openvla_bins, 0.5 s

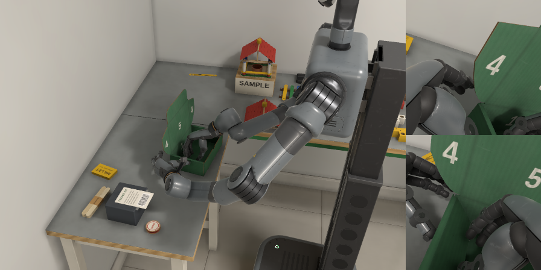R -38 84 1719, -21 91 36, -85 -35 39, 32, tips 17 23 123, 26 71 125, 6 71 124, -15 71 121. L -116 94 1680, 34 -23 91, 93 23 -29, 96, tips 16 13 121, 29 -103 125, 6 -107 125, -18 -108 121. Base. Camera 1152, -1 -80 -61

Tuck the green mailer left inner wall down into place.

128 130 129 130 129 128 89 128 128 128 128 128 128 128 128 128 128 128 128 129 127 130 128 128 128 254 129 127 128 128 128 128 128 128 128 128 128 128 128 128 128
